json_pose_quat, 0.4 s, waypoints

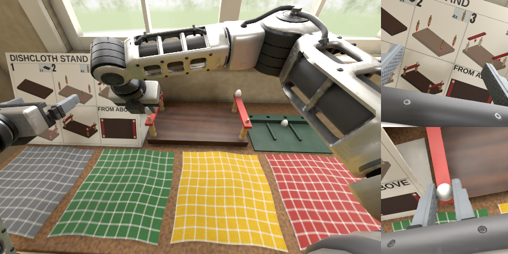R 515 -19 142, 51 -19 -84, -35 -94 0, 22. L 507 202 217, 96 -17 -21, -18 -98 0, 110. Base. Head -18 42. Camera 119 -26 406, 71 -23 -67, -31 -95 0
{"right": {"position": [0.515, -0.019, 0.142], "rotation": [0.051, 0.944, -0.169, 0.279], "gripper": 0.022}, "left": {"position": [0.507, 0.202, 0.217], "rotation": [0.055, 0.774, -0.070, 0.627], "gripper": 0.110}, "base": [0.000, 0.000, 0.000], "head": [-0.315, 0.734]}

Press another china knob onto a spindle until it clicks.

{"right": {"position": [0.517, -0.017, 0.135], "gripper": 0.000}}
